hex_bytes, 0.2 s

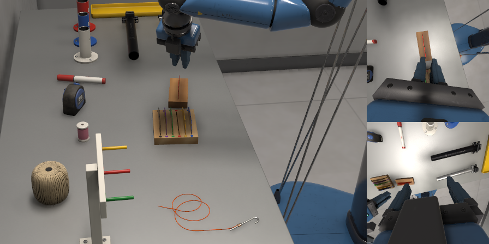R -112 581 1587, 0 100 0, -6 0 100, 94. L 10 713 1350, 8 91 40, 94 6 -33, 16. Camera 854, 1 55 83, 100 -2 0

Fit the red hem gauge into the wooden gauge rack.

8008008008008008000008D77818BE86A883650D46
